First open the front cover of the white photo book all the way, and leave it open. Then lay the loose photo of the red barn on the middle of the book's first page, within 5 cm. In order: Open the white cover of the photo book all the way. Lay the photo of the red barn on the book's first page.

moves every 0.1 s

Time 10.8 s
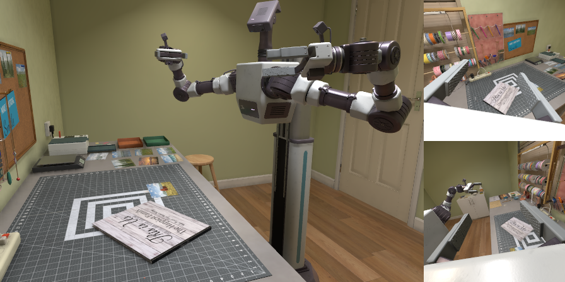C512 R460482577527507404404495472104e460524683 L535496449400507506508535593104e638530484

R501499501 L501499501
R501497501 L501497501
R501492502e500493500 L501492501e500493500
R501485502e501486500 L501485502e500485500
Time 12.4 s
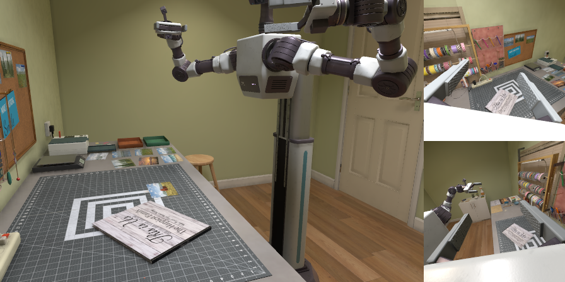C512 R460453577528507404404496472104e460496683 L535466449400507506508535593104e638503484

R501484502e502483502 L501483502e501481502
R501491502 L501491501
L501497501
hold
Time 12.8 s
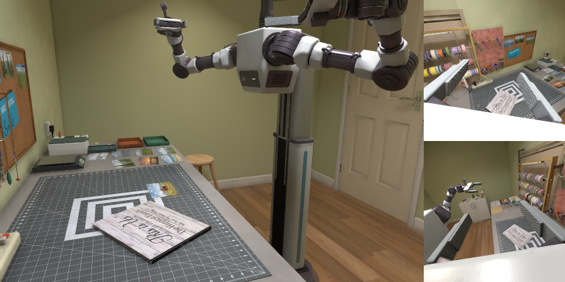C512 R460450577527507404404495472104e460492683 L535463449400507506508535593104e638498485

hold
R501499501
hold
L500501502500500500460
L495509503500500498460
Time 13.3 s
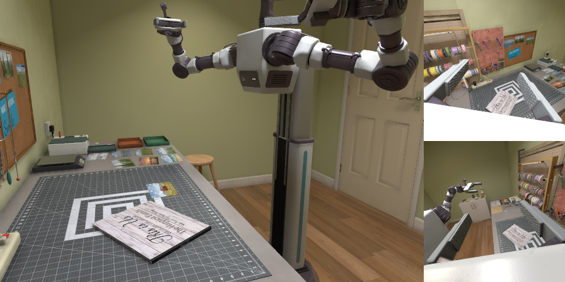C512 R460450577528507404404495472104e460492683 L535464449400507506508535593104e638498484

L488519504499500496460
L480530506499500494460
L474539507499500491460
L471546510499500488460e492495490
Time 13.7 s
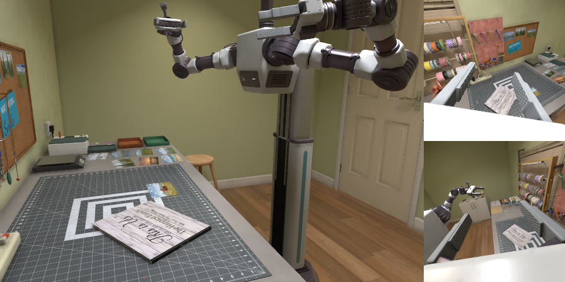C512 R460450577527507404404495472104e460492683 L527475450401516506511535593072e638498484

L469550512499500485466e489492486
L469550514499500483500e486487482
L470550514499500482500e483481478
L471550515499499482500e478479475
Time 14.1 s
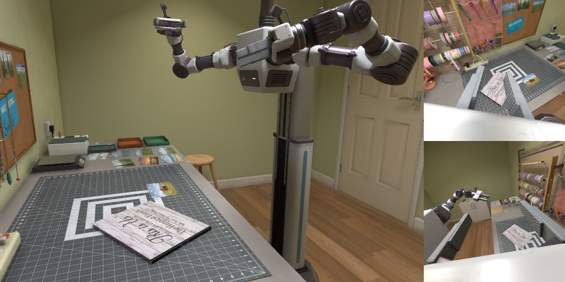C512 R460450577527507404404495472104e460492683 L514496455407537506519533593038e632493477

L472550516498499481500e473479473
L473549517498500481500e465479470
L473547518497501482500
L474547518494504483500
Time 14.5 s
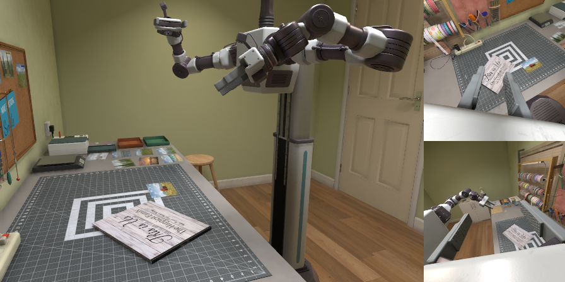C512 R460450577527507404404495472104e460492683 L502517461420560505527529592038e620484465

L476544518491506484500
L478541518489509486500
L479538518489511488500
L479539517488512489500
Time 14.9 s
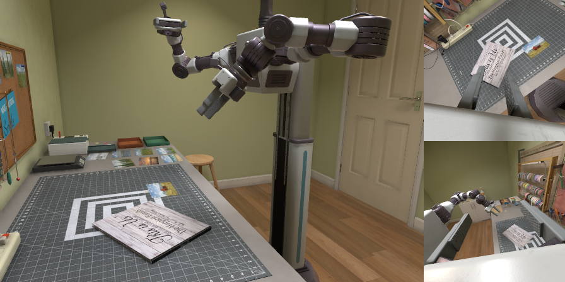C512 R460450577527507404404495472104e460492683 L492534468435576504544534583038e600478455

L479539517487510491500
L476542518486507493500
L475544518486503495500e436501494
L474545517486499496500
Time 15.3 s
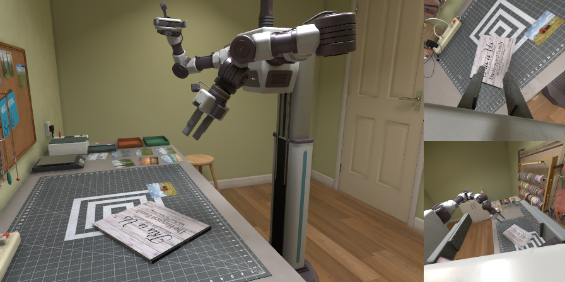C512 R460450577527507404404495472104e460492683 L482552474444583496557542571038e576477451

L475545516486496497500
L477546516486494497500
L479547516487493496500
L480548515488492495500e419523529
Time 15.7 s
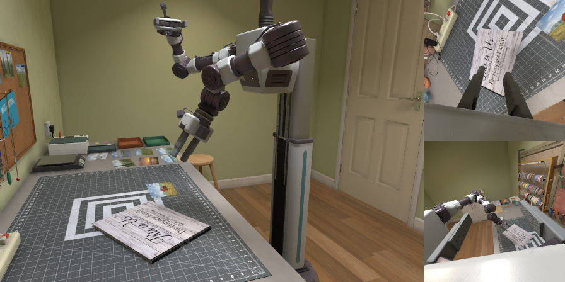C512 R460450577527507404404495472104e460492684 L472571481450583477555552565038e546484455

L483549514489492494500
L485550513490492494500
L489549510492493494500
L493544507495494495500
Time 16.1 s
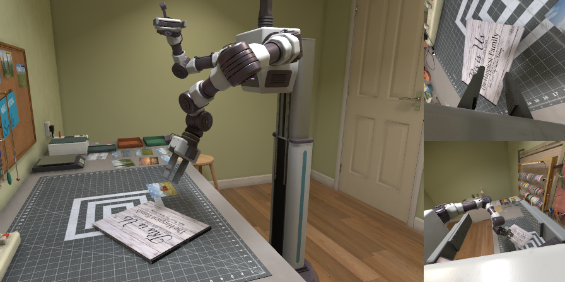C512 R460450577527507404404496472104e461492684 L465592486460583461554556563038e520496470

L497538504497496497500
L499529501498498499500
L501520499
L501510499
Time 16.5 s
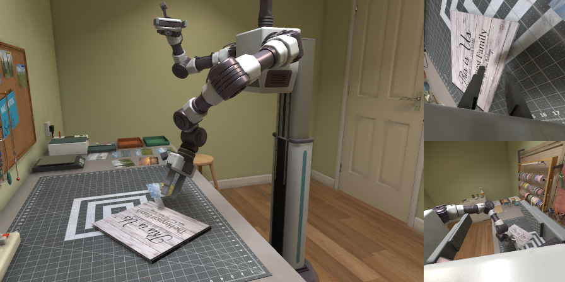C512 R460450577527507404404495472104e461492684 L464605487464583457553556563038e515505477

hold
hold
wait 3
L502498500
hold
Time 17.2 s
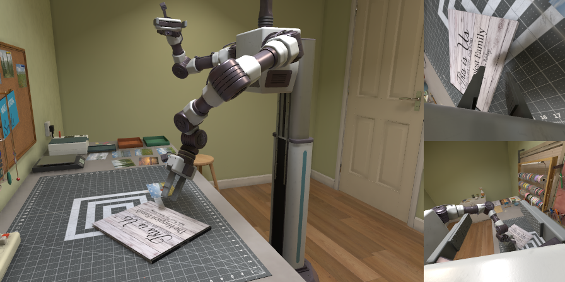C512 R460450577528507404404495472104e461492684 L464606487464583457553556563038e516505477

hold
hold
L499505497
L498511495
L499514495
